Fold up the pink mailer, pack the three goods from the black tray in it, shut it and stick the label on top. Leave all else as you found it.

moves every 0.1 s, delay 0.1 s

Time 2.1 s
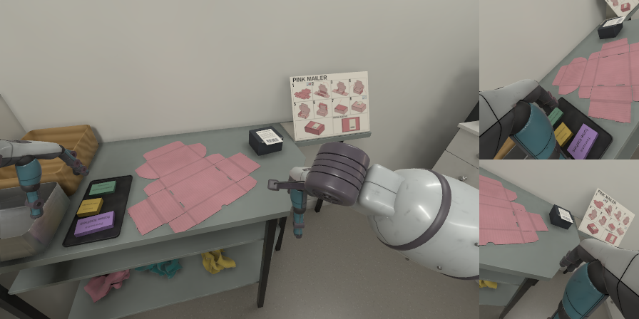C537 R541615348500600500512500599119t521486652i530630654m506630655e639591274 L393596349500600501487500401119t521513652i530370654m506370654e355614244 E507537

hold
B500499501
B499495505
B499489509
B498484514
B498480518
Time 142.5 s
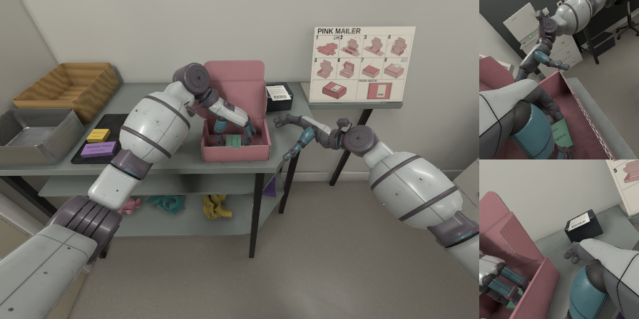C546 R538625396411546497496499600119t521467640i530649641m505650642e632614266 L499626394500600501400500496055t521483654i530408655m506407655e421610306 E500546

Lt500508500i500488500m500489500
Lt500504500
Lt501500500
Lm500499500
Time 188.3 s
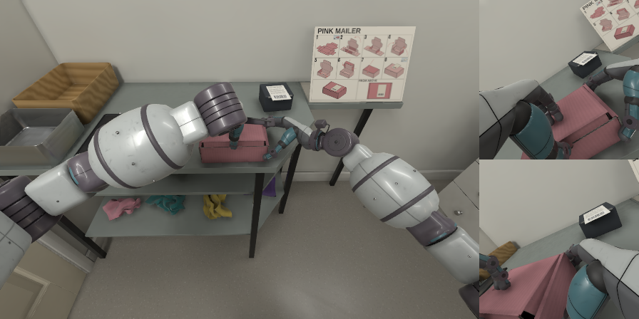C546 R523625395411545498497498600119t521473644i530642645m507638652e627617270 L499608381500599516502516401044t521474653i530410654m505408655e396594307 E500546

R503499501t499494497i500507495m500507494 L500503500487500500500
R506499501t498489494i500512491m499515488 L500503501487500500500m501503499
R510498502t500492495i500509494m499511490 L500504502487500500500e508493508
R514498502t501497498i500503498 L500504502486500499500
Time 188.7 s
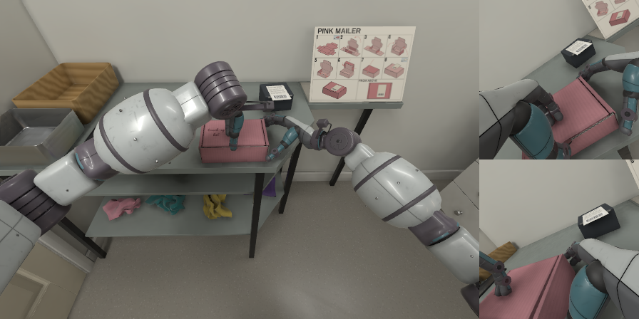C546 R526624395411545498497498600119t520462638i530652638m506650642e628617269 L499609380500600497502497400044t521475653i530409654m506411654e400592310 E500546

R521496501t502503502m500500499 L500503501489500499500m500499500
R526495500t501502502i500497502 L500503500493500500500
R519496500t500502502 L500504500496500501500i500502500
R507498501t500501500 L500505499
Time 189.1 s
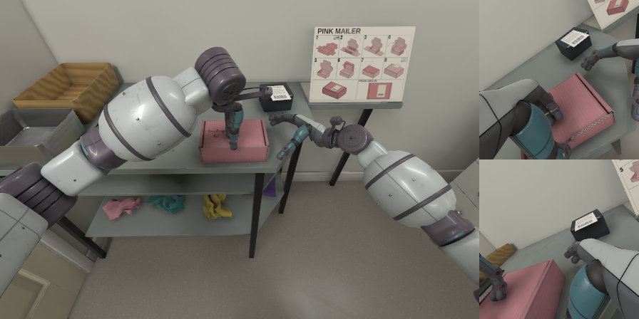C546 R535622396411545498497498600119t521464640i530650639m506650641e631615267 L499609381501599486502486401045t521475653i529408654m506410654e402590312 E500546

Rt500501500 Li501503500
hold
Li501504501
hold
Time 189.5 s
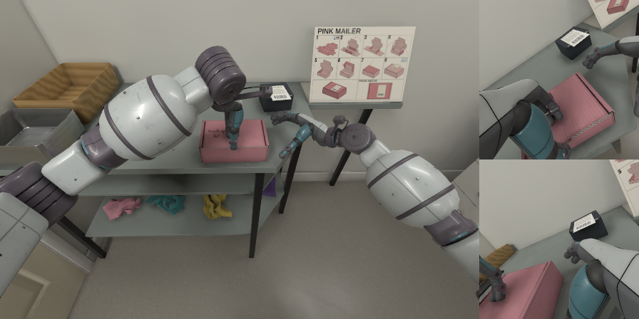C546 R535622396411545498497498600119t521466640i530650639m506650641e631615267 L499609381501599486502486401045t521475653i530408655m506410654e402590312 E500546

R503495500501500499500t500502501i500499502m500497503 L500499499t500497500i500503500m500502500
R510485501503501496500t500506503i500495505m500494505 L500486499498502500500t500495500i500506499m500504500
R515476501505503493500t500509505i500492507m500491507 L498475500500506500500t500495500i499507499
R514474500508504489500t500509505i500489507m500490507 L495475500501512500500t500495500m500504501
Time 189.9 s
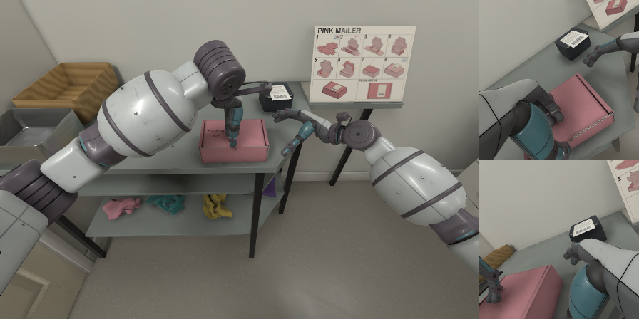C546 R539617396414550502499494600119t521471643i530646644m506645646e635611266 L498603380500599485498485401036t521470653i530414654m506413654e402588313 E500546

R510476501511505487500t500507504i500489507m500489507 L493482501501517499500t500496500i500504500m500504500
R509478505512505486500t500505503i500489507m500489506 L490486503501518499500t500496500i500504500m500505500
R509481509511505486500t500504503i500489506m500489504 L489488506502518499500t500496500i500504500m500505500e482490495
R508483514511505486500t500506504i500488504m500489502 L489489507502519499500t500496500i500504500m500505500
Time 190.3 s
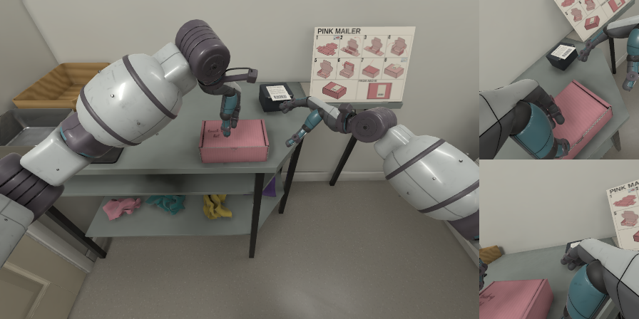C546 R544608399426565517503478597119t521479648i530632653m506631654e640605267 L495597382497599488472488405026t522466653i530420654m506418654e396584312 E500546

R507488517511505486500t500506504i500488502m500489501 L488491508501519498500t500495500i500504500m500505500
R506494519511505486500t500508504i500490501m500490501 L487493510501518498500t500495500i500504500m500505500
R504499520512505486500t500510503i500491500m500490500 L487495511501518499500t500495500i500504500m500505500
R502503521512505486500t500511502i500491500m500490500 L488496511502518499500t500495500i500504500m500505500
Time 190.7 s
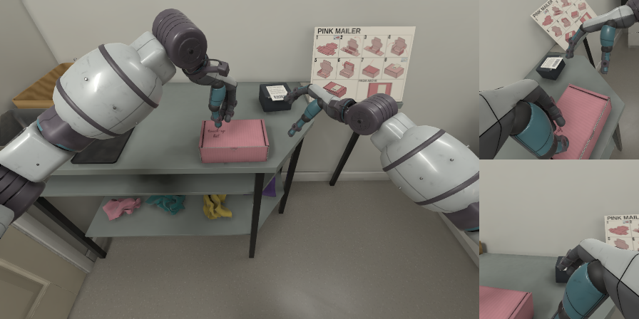C546 R547605407443575534503461592109t521488652i530618655m506617655e637606271 L490593386495599491446490416015t522460653i530425654m506425655e391581310 E500546

R500505521511505486500t500510501i500490500m500489500 L488498512502518498500t500495500i500504500m500505500
R499507521511505486500t500510500i500490500m500489500 L487500512501518498500t500495500i500505500m500505500
R498509521512506485500t500510500i500489500m500489500 L488501512501519499500t499495500i500505500m500505500
R497511521512506485500t500510500i500489500m500489500 L489502513502519499500t499495500i500505500m500505500
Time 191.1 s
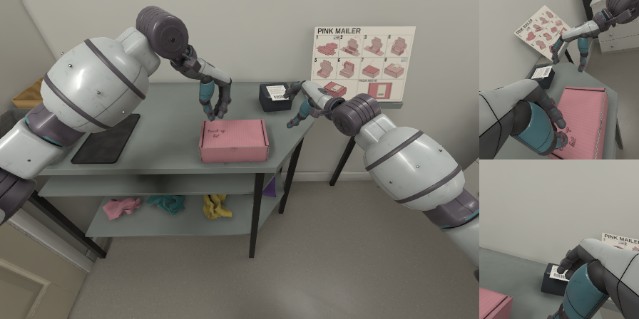C546 R548607417463578551500445584082t521502653i530604655m506604655e629611275 L484593391495600495425493435003t522454654i530430655m506431655e388580309 E500546

R496511520511505486500t500510500i500489500m500489500 L489502513502518499500t500495500i500505500m500505500
R496510520511505486500t500511500i500490500m500489500 L489503513502518499500t500497499i500502499m500501499
R495510519511505487500t500510500i500489500m500489500e474517505 L489503513502518499500t501487496i500508497m500504498
R495509516510504489500t500510500i500493500m500495500 L490505513501519499500t503476490i499516493m500508496
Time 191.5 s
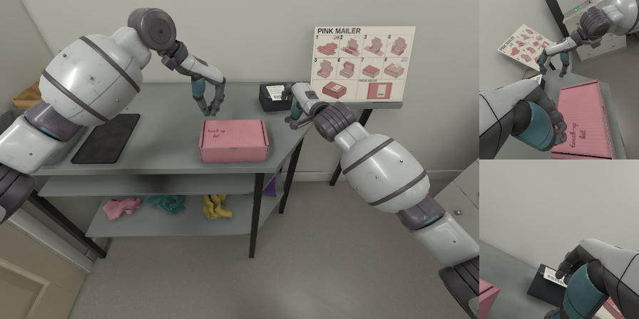C546 R547611427483574565493433574055t521515653i530591655m506590655e618618278 L480594397496600499410496458000t521449653i530434654m506435654e390580310 E500546

R497506510507503492500t500511500i500494500m500495500 L490505513501519499500t504472488i499519492m500510496
R499503505t500511500i500495500m500496500 L490505513502518500500t503481492i499514495m500505498
R500501501t500511500 L490504512502518500500t502489496i500508497m500502500
Rt500503499i500496499 L491504511501517499500t501497498i500503499m500499501
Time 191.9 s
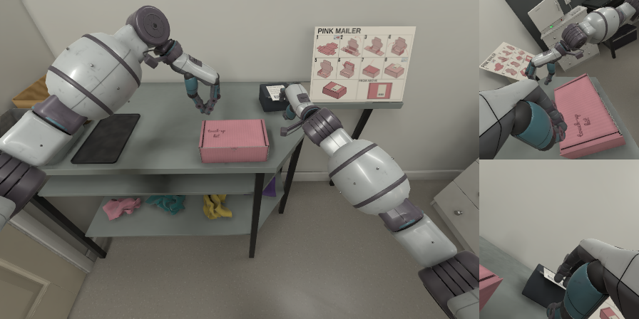C546 R547613430490571570490429570036t521527654i530584655m506584655e613621278 L475596403497600503401497485000t521447652i530435654m506438653e394578313 E500546

Rt501511498i500492498m500495499 L493504509501513499500t500501500i501500500m500498501
Rt500502500i500501500m499500500 L497503505
Rt500503500i500499500m500499500 L499501501
Rt499499501i500504501m500502500 L499500500500500501500
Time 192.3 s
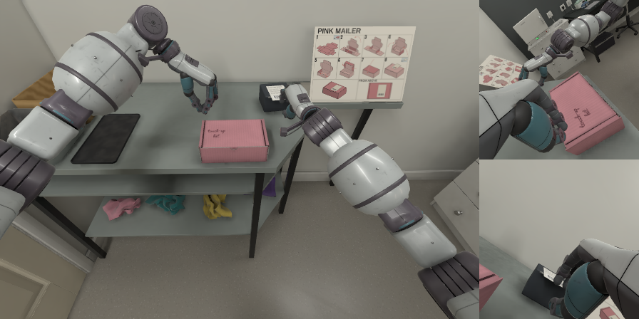C546 R547613430490571570490429570029t522533653i530581654m506582654e613622278 L474597405499600504400499496000t520449653i531434655m506437654e396578314 E500546

Li499501500
L500500500
hold
Lt501498499
hold
Li500502499
hold
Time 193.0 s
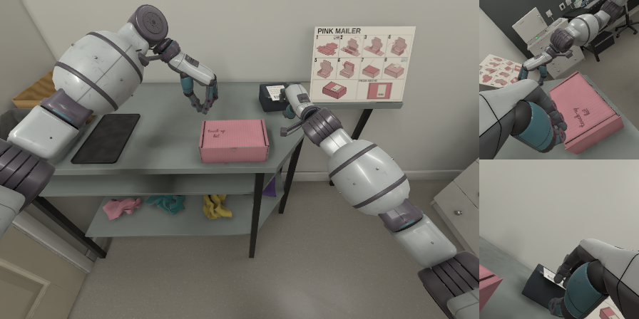C546 R547613430490571570490429570030t521533653i530583655m506583654e613622278 L473597405498600504400498496000t521449652i530434655m506436654e396577315 E500546

R500500506
R499500517
R497500525 L500500500
R496500527
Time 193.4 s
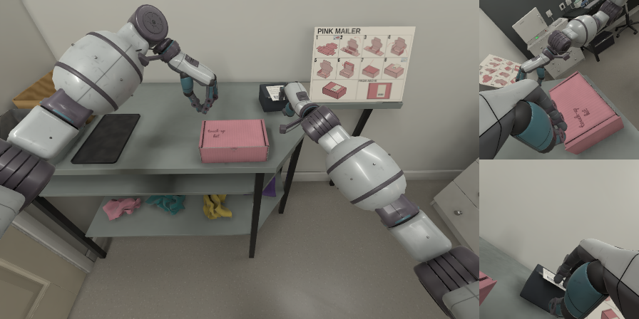C546 R546613436490571570490429570030t521533653i530583655m506583654e610620283 L473597405498600504400498496000t521449652i530435655m506436654e396577315 E500546

R497499525
R497498520
R498498513
hold
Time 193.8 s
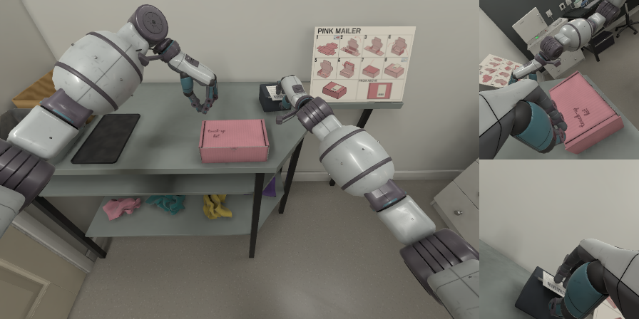C546 R545613445490571570490430570030t521533653i530583655m506583654e606617289 L473597405498600504400498496000t521449652i530435655m506436654e396577315 E500546

hold
hold
hold
Rt500504500i500496500m500497500 Lt501497500i499502499
Rt500506500i500495500m500495500
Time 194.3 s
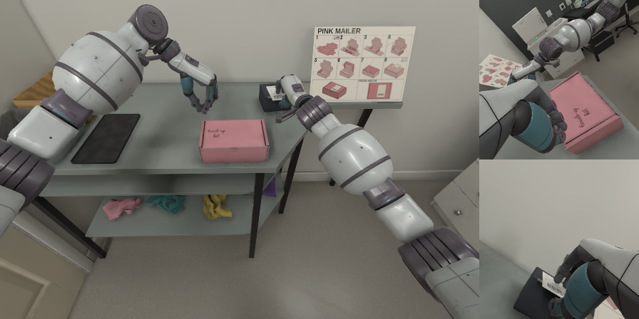C546 R545613445490571570490429570029t521533653i530582655m506583654e606617289 L473597405498600504400498496000t521449652i530435654m506436654e396577315 E500546

Rt500506500i500494500
Rt500505500i500494500m500495500
Rt500505500i500494500m500495500
Rt500505500i500494500m500495500
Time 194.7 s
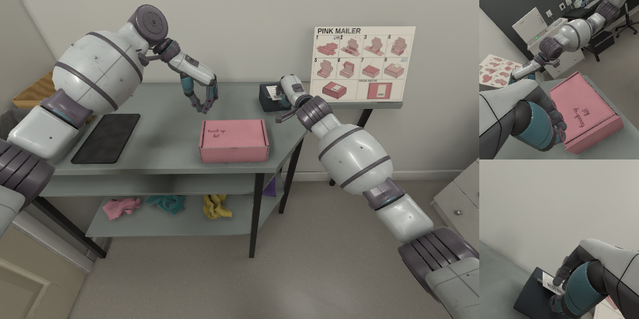C546 R545612445490571570490429570014t521541653i530574655m506576654e606617289 L473597405498600504400498496000t521449653i530434654m506436654e396577315 E500546

Rt500505500i500494500m500495500 Lt501498499i500502500
Rt500505500i500494500m500495500
Rt500503500i500499500m500495500
Rt500502499i500496499m500499500
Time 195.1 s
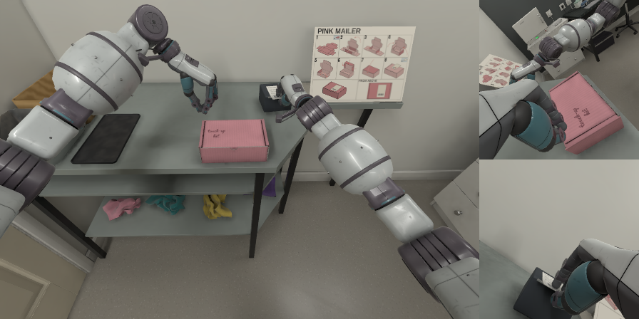C546 R545612445490571570490429570006t521544654i530570656m506571655e606617289 L473597405498600504400498496000t521449653i530434655m506436654e396577315 E500546

Rt501506498i500494498m500499499
Rt501511497i500491497m500497498
Rt501512496i499490496
Ri499489496m500495498
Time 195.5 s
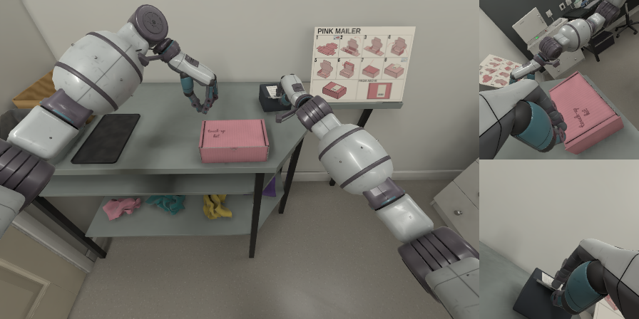C546 R545612445490570570490429570001t522549652i530570655m506571654e606617289 L473597405498600504400498496000t521449652i530434655m506436654e396577315 E500546

Rt501507498
Rt501506498i500488496
hold
R500501500
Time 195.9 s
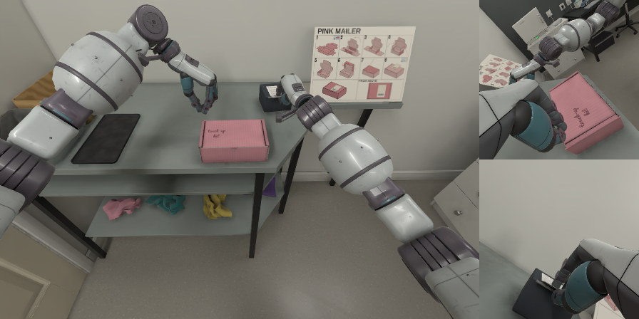C546 R545612445490570570490429570000t522549652i530569655m506570654e606617290 L473597405498600504400498496000t521449652i530434655m506436654e396577315 E500546

R500496499i499489496e505495502
R500491499e507493503 Li500502499
R500488498 Le498497500
R499481494500500500500t500507498
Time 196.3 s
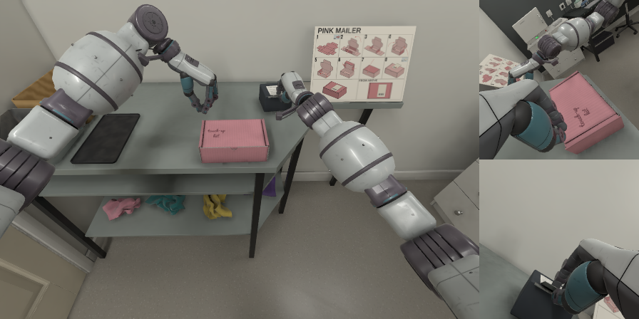C546 R545609445490571570490429570000t522550652i530565654m506568653e607615290 L473597405498600504400498497000t521449652i530434655m506436654e396577314 E500546

R496472489501500500500t500507498i500494498
R490469480503501500500
R483472469505502500500
R477479460507502500500t501508498e492523481
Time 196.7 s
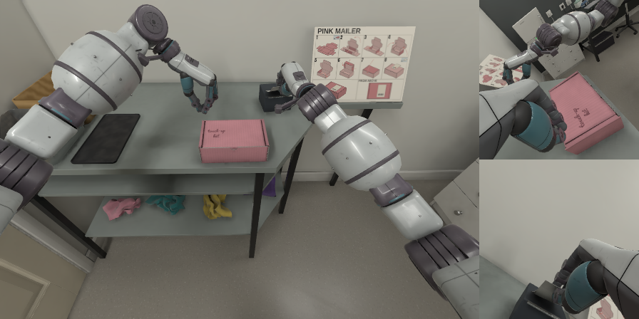C546 R541596436491568573491426567000t521549652i530565654m506568653e608617288 L473597405498600504400498496000t521449652i530434655m506436654e396577315 E500546

R475484456507502501500e489527478
R473489455507502501500e484530476
R471494455508503501500i500493498m500497499e479532474
R471497456508503500500e475531472
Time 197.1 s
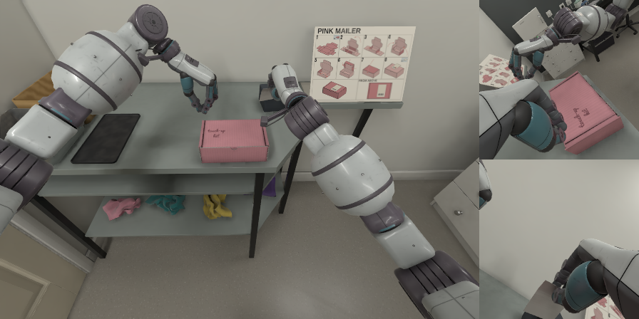C546 R529590417492559580494419559000t522550652i530565654m506568654e602629278 L473597405498600504400498496000t521449652i530434655m506436654e396577315 E500546

R470499456507502500500e472531471
R468501457507502501500e469531470
R466505458508503501500t500509497i499493497m501496498e465530467
R464508460508503500500e461529465
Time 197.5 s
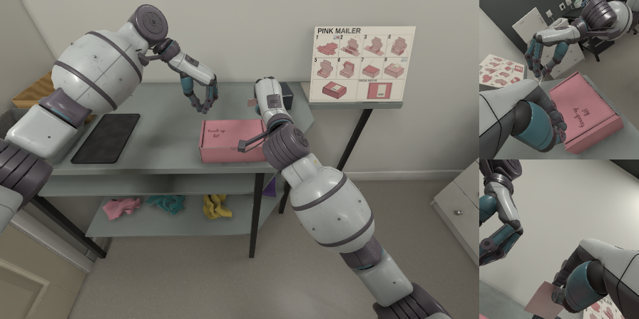C546 R516590399495550587497413550000t522549653i530565655m506568654e589642265 L473597405498600504400498496000t521449652i530434655m506436654e396577315 E500546

R461512464507503500500e459526465
R467512474506502501500e471517476
R482507488e488507489
Re498501498
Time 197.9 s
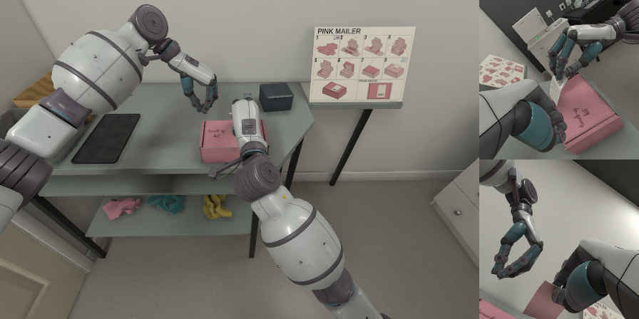C546 R504594388497542590499409542000t522549653i530565654m506568654e577650255 L473597405498600504400498496000t521449652i530434655m506436654e396577315 E500546

R500501500
hold
R499504499500501500500 L508501500
R498510497500503500500e496503494 L526502501
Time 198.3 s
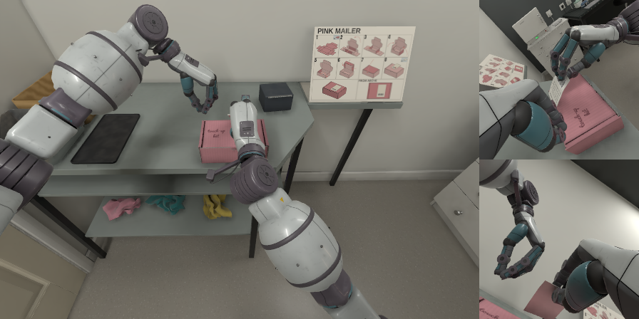C546 R504594388498542591499409542000t522549653i530565654m506568654e576650254 L475597405498600504400498496000t521449652i530434655m506436654e397577315 E500546

R498515495500503500500e503501496 L541504502
R499516495500503500500e507500497 L547504503
R500516495500503500500e503502494 L544503503501499500500
R499514495 L540503502
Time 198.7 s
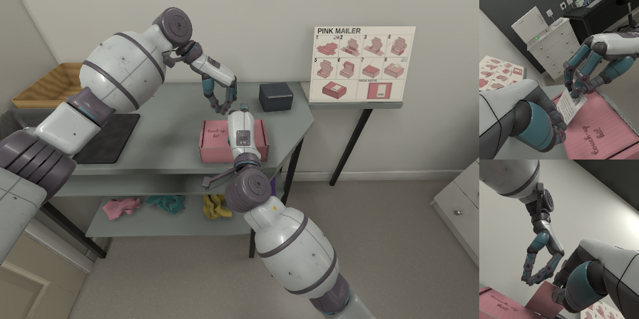C546 R503601386502542591501409542000t522549653i530565654m506568654e577651252 L493599406498600504400498496000t521449652i530434655m506436654e407577320 E500546

R499512495 L529506501
R500509497 L515509500
R500507498 L503515500
L499522500
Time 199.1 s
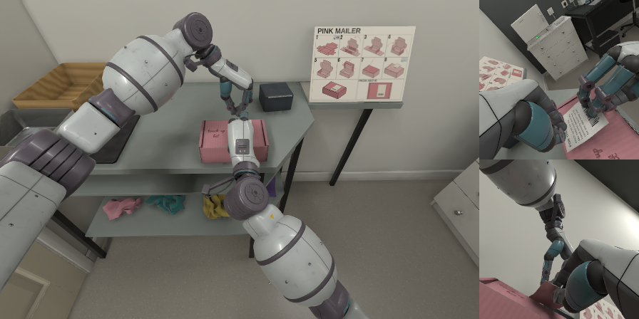C546 R503605384502542591501409542000t522549653i530565654m506568654e577652248 L501603406498600504400498496000t521449652i530434655m506436654e413579321 E500546

L499523500
L500517500
L501510500
L500506500i500501500
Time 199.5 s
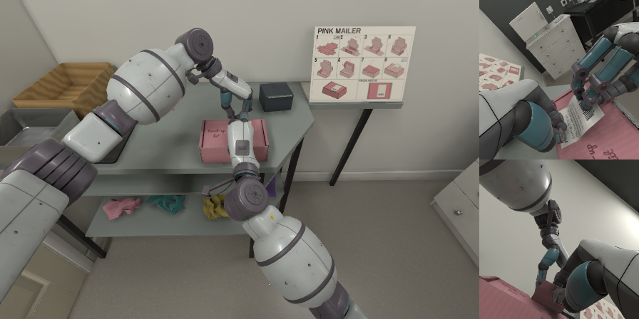C546 R503605384502542590501409542000t521549653i530565654m506567653e577652249 L501609407498600504400498496000t520449653i530436654m506436654e413583320 E500546

Lt501498499
Li501499500
hold
Rt500505499i500496499m500499500
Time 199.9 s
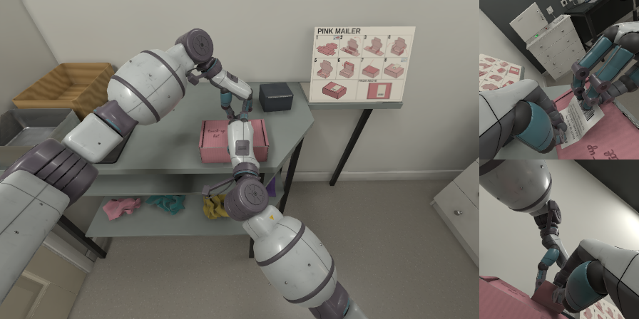C546 R503605384502542591501409542000t521549653i530565654m506567653e577652249 L501609407498600504400499496000t520450652i530436654m506436654e413583320 E500546

Rt500501500i500499500m500499500
Rt500499500i500501500m500501500 Lt501494498i500502499m500501499
Lt502482493i499510496m501505497
R500501500t500499500i500501500m500502500 Lt504471487i499518492m501509495
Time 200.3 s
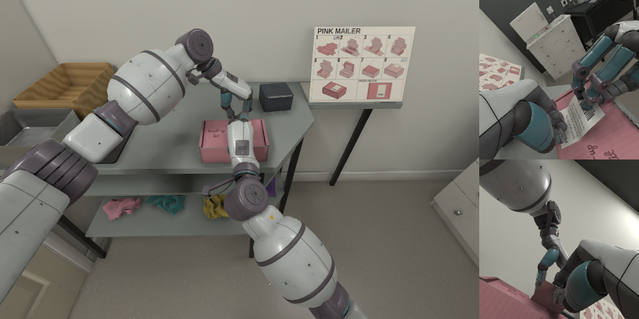C546 R503605384502542591501409542000t521548653i530566655m506568653e577652249 L501609407498600504400499495000t520448652i531436654m506437653e413583320 E500546

Rt500499500i500502500m500502500 Lt505471487i498519492
Rt500495500i500505500m500505500 Li496517492
Rt500489500i500510500m500509501 Li493510495
Rt500486500i500511500m500509501
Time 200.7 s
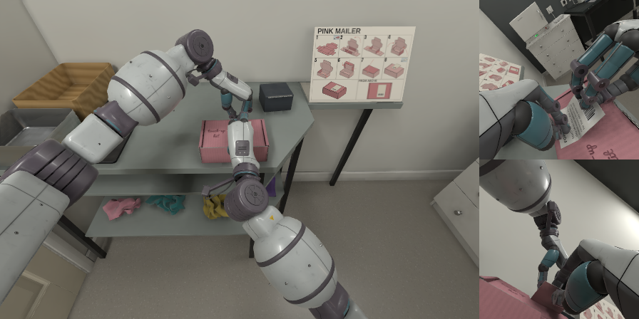C546 R503605384502542591501409542009t521543653i530571655m506573654e577652248 L501610407498600504400498496000t520441650i534443652m506437653e413583320 E500546

Rt500488500 Li495511495
Rt501491500 Li498514493
Rm499501500 Lt507480491i498513493
Rt501498500 Lt506479491i495511494
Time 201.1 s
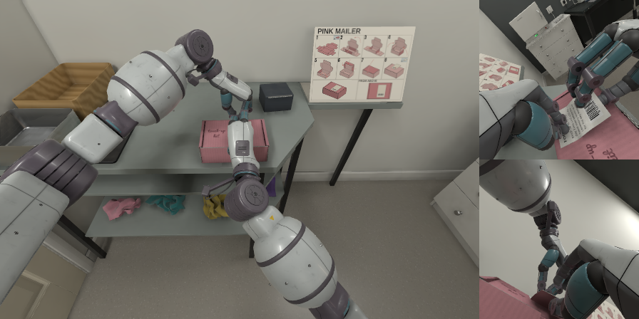C546 R503605384502542591501409542028t521531653i530579655m506579654e577652248 L501610407498600504400498496000t519440649i533443652m506436653e413583320 E500546

R500500500t501501500 Lt506479490
Rt501502500 Lt508479490i500514493
R500501500t500503500 L501504501499500500500t508484493i502510495m501509496
R500502498t500504500 Lt507491496i502505498m501506498
